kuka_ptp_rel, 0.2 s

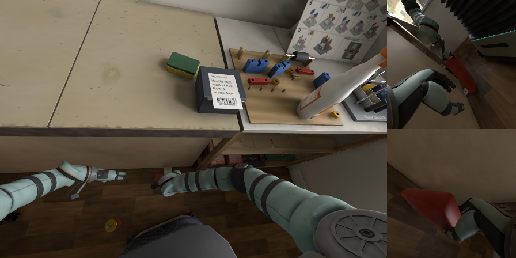R joints 52 22 -79 68 41 -89 137, 392 -119 243, -36 -2 -93, 78 -55 -29, 2, tips 11 28 103, 15 44 104, 3 40 101. L joints 73 34 -107 44 -16 50 29, 489 141 289, -3 -19 -98, 17 97 -19, 35, tips 12 -15 104, 18 -63 105, 4 -63 105. Torso joints 23. Base. Head -22 36. Camera 318 -32 1057, 38 -30 -88, -33 -93 18

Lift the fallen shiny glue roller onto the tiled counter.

R: PTP_REL {A1 -0.08, A2 0.10, A3 0.04, A4 0.16, A5 -0.08, A6 -0.06, A7 0.17}
R: GRIP(0.0)
R: SET_middle({middle_x -0.1, middle_y 1.1, middle_z 0.7})
L: GRIP(35.4)
